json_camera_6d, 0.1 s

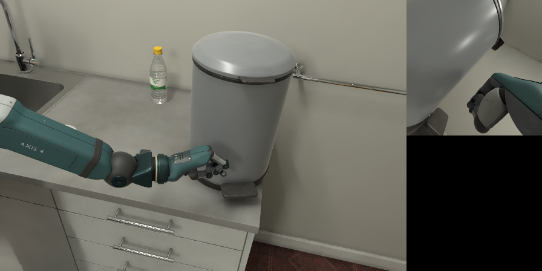R 45 91 735, 70 48 53, 70 -63 -35, 0, tips 21 44 81, 18 47 124, 7 44 74. Camera 645, 7 -79 -61
{"arm": {"position": [0.045, 0.091, 0.735], "rotation": [-0.166, -0.612, 0.773, 0.699, -0.626, -0.346], "gripper": 0.000, "thumb": [0.021, 0.044, 0.081], "index": [0.018, 0.047, 0.124], "middle": [0.007, 0.044, 0.074]}}

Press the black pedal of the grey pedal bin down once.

{"arm": {"position": [0.076, 0.111, 0.753], "rotation": [-0.163, -0.609, 0.776, 0.675, -0.643, -0.363], "gripper": 0.000, "thumb": [0.021, 0.044, 0.081], "index": [0.017, 0.049, 0.125], "middle": [0.007, 0.044, 0.074]}}
